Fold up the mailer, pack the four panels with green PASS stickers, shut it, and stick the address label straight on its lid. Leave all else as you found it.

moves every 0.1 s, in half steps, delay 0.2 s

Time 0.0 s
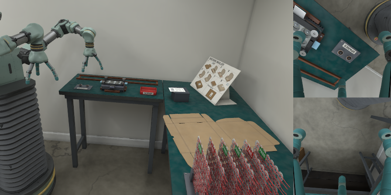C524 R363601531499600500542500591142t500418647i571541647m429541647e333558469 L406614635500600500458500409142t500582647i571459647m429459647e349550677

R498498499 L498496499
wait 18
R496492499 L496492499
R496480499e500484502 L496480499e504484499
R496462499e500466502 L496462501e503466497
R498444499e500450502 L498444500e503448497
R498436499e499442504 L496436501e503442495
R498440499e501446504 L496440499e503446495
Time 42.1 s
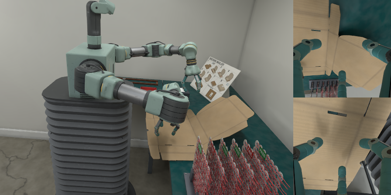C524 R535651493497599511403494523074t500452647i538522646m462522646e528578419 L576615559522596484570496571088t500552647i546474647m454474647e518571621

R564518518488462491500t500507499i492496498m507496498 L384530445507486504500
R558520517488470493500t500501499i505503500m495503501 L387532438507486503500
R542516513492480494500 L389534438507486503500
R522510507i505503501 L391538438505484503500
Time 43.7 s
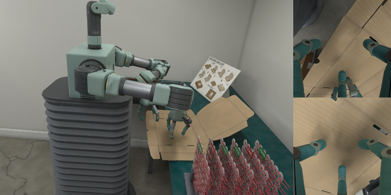C524 R549656497501600500400501495069t500457645i537522646m463521646e533575432 L517652529524597502537489592089t500553647i546473647m454474646e530595592

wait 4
R500498500
hold
hold
hold
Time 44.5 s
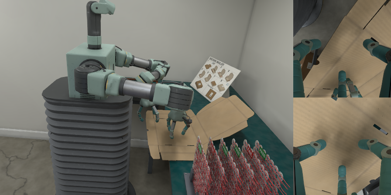C524 R549656497501600500400501496069t500457645i537522646m463521646e533575432 L517652529524597502537489592089t500553647i546473647m454474646e530595592

R496508501500500498500 L498506500e499498504
R492516502 L498514500e501494504
R492522502 L500528500500498498500e502490501
R496520501 L502536500e504488501
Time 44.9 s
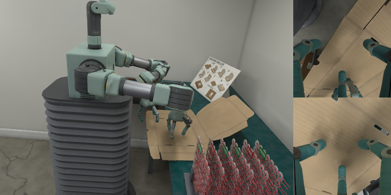C524 R549657497502600500400502496069t500457645i537522646m463521646e533576432 L517653529524597502537489592089t500553647i546473647m454474646e530594592

R498516499 L508534500e501492504
R498516499m499500500 L515526503500500498500e496500511
R498516499 L521512503e495500515
L525506502
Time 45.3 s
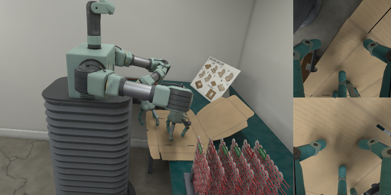C524 R548659497502600500400502496069t500457645i537522645m463521645e533577432 L519659529525597501536489592089t500553647i546473647m454474646e531593592

R498516499 L525498502
L525494500
L521488501500498500500
Ri499500502m498501502 L519482502
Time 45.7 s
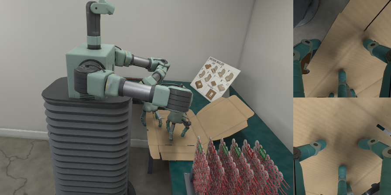C524 R548659498501600500400501495070t500457645i538522644m464521644e533578433 L523660530525597501537489592091t500553647i548472647m454474646e530592594

L515476503498494499500i495503500
L515470505496490499500i491505500
L518466508494482501500i489506500
Rm497502502 L523462511494478508500i486506500
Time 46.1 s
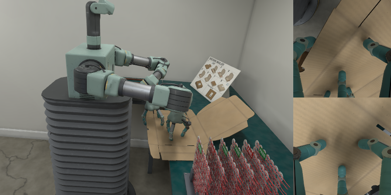C524 R548659498501600500400501496069t500457645i538521645m464520645e533578433 L525657531525597501534490594096t500553647i554470646m454474646e530591596

Rm497504502 L531464511495472514500i484506500
L538468512494470520500i482505500
Rm497506502 L546478512498466527500i481505499
Ri499502502m497508502 L550488511499468531500i481504499
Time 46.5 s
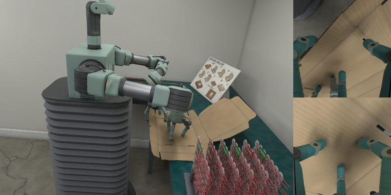C524 R549659498502600500400502496068t500457645i537520645m463517645e533578433 L529652533519598502521494598094t500553647i553474646m454474646e528589600

L553498508501474531500i482503499
Ri500503502m497509502 L555506506502482526500i482502499
Rm497510502 L552514502503490522500i482502499
Ri501503502 L543518500504494518500i481501499
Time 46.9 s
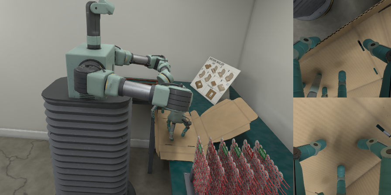C524 R549659498502600500400502496068t500457645i536520645m463519645e533578433 L536652535500600504506496600091t500553647i550476646m454474646e528589602

R495518497i501503502m497509502 L520512499503496514500i481501499
L496502499503498512500i481500500
Ri502503502 L477494497501498514500
L470492497500498518500i487499500
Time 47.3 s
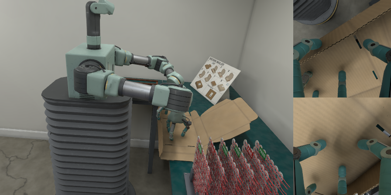C524 R549659498502600500400502496070t500457645i536521646m463523646e533578433 L540654535489599506505495600087t500553647i543475646m454474646e529589599

Rm497504501 L475494498500498516500i491499500
L485496497499498513500i494498500
Rm498502501 L491496498500498510500i496498500
Ri503502501 L493496497500498508500i498498500
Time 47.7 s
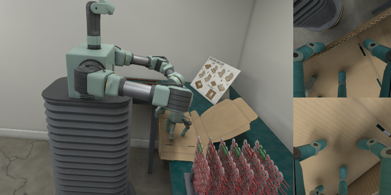C524 R549659498501600500400501496071t500457645i536522646m461525646e533577433 L535653535479598506505495600084t500553647i537475647m454474646e529590599

Rm499500501 L493496497500500508500i500498500
Ri503503501m500500501 L493496497499500506500i501498499
Rm500499501 L494496499499500506500i502498499
Rm500499501 L494498499499498506500i502499499
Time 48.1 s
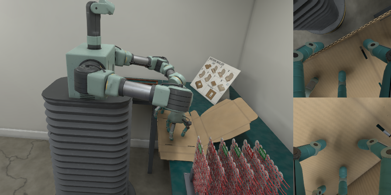C524 R549659498501600500400501495071t500457645i537521645m461525646e533578433 L534653535474596506505495600086t500553647i539473647m454474646e529590598

Ri503503502m500498501 L494500499i502500499
L494504499499498504500i502500499
Rm501497501 L496510499i502500500
Ri504504502m501497501 L498516499
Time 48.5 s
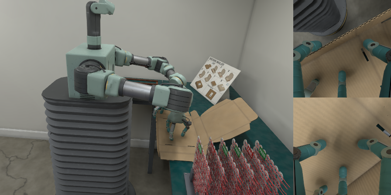C524 R549659498501600501400501495071t500457645i537521645m461524646e533578433 L533653535472596505504496600089t500553647i543473646m454474646e529591598

Rm501496501 L498518499500500502500i501501500
Rm502496501 L500516498
hold
Ri504505502m502495501 L496510501
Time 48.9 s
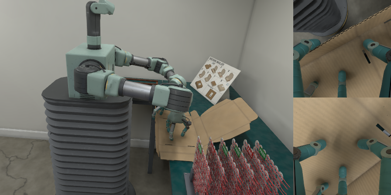C524 R548659498501600501400501495071t500457645i537520645m461524646e533578433 L533655535471596505504496600090t500553647i547473646m455475646e528593598

Li497500500m497498501
Ri504506502 Lm497498502
Rm503494500 Lm496497502
R499516494 Li496501501
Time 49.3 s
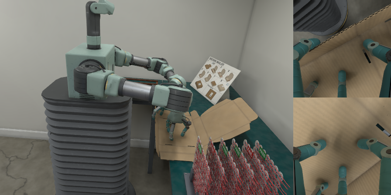C524 R548659498501600501400501495070t500457645i537520645m462523646e533578433 L533656535472596504504497600089t500553647i548473646m456475646e528593599

R501504496499510496500i504507502
R507488494499518494500m503494500 Lm495497502
R515464492501530494500 Li495501500m495496502
R524442488503538493500m501500500 Lm494496502
R543440473503544493500i499497499m499503500 Lm493495502
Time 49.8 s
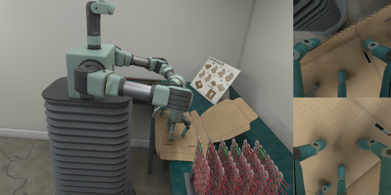C524 R550657497503600500400503503071t500457645i540526647m464518646e533577432 L534655535472596504504497600089t500553647i548473647m457475646e528593599

R563456454501544498500i497495498m499504500 Lm492495501
R583476435502538500500 Li495501500m492495501
R594488420504532501500 Lm492495501
R597492413504526501500
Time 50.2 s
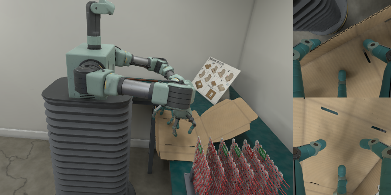C524 R560649491505600500404505529070t500457645i538522646m464521646e532573427 L533655535472596504504497600088t500553647i546473647m456475647e528593599

R596494409504522501500m499500500 Lm491494501
R590496413504518501500 Lm491494500
R580504421504514501500 Lm490493500
R554526448502510500500
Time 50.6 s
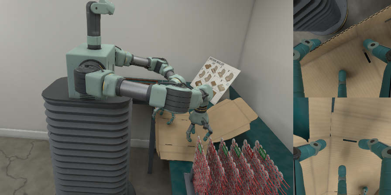C524 R576648475504600502410503543070t500457645i538522645m463521646e530573422 L533655535472596504504497600088t500553647i546474647m456475647e528593599

R523546474 Li496500500m490493500
R488546491 Lm489492500
R466524494
R446496498
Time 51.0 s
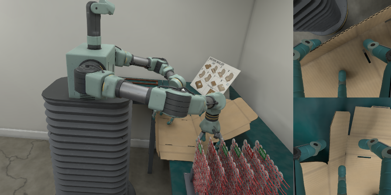C524 R583654468504600503412502547070t500457645i538522645m463521646e529578421 L533655535472596504504497600088t500553647i545473647m456475646e528593599

R434476507 Lm488492501
R434464524
R440462541 Li497501500
R454468558 Lm488491500
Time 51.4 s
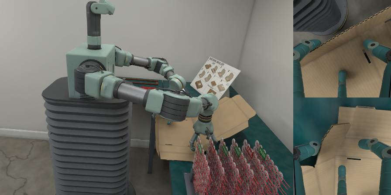C524 R573652469505600503412503547071t500456645i538522645m463521646e527576415 L533655535472596504504497600088t500553647i545473647m455475646e528593599

R470476571 Lm488491500
R490488578t500502500
R507498581 Lm487491500
R524512575 Li498501500m487490500
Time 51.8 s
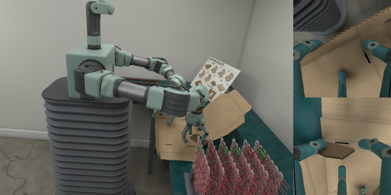C524 R567648480504600503412503547071t500456645i538522645m463521646e529573420 L533655535472596504504497600088t500553647i545473647m455475646e528593599

R532522566
R536526547 Lm486490500
R530524530502500500500
R519514512
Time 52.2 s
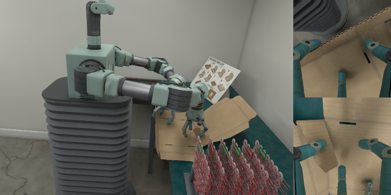C524 R572651492504600502412502547070t500458645i538522645m463521646e533576433 L533655535472596504504497600089t500553647i545473647m456474646e528593599

R507506504 Li498501500m485490500
hold
Rt500499500
Lm485490499
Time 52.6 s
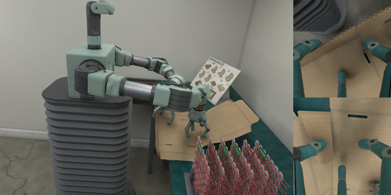C524 R574653494504600503412502547069t500458645i538522645m463521646e534578435 L533655535472596504504497600089t500553647i545473647m455474647e528593599

Lm484490499
Rt500499500
hold
Rt500498500 Li499501500m484489499
R501500498
Lm483489499
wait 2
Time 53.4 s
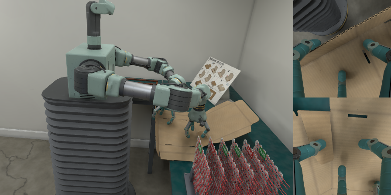C524 R575653494504600503412502547070t500457645i538522645m463521646e534578435 L533655535472596504504497600089t500553647i546473646m455474646e528593599

R494490491t500500501
R488478482
R483454473 Lm482489499
R484434467
